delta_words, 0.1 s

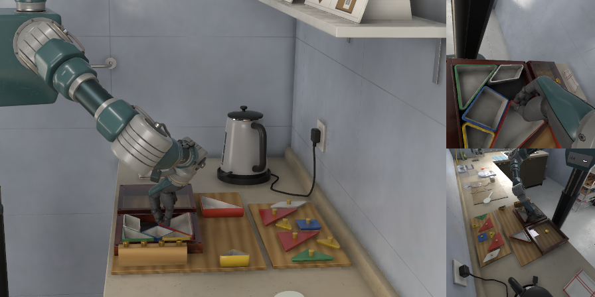R -141 698 1749, 11 99 1, -74 7 67, 0, tips 15 40 124, 24 51 125, 6 52 125, -10 43 56, -22 42 50. Base. Camera 744, 0 27 96, 100 -2 0

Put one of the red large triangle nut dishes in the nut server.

R down 2 tipaway 0t508542473i493478488m498480487r500499500l500500500 B500500500
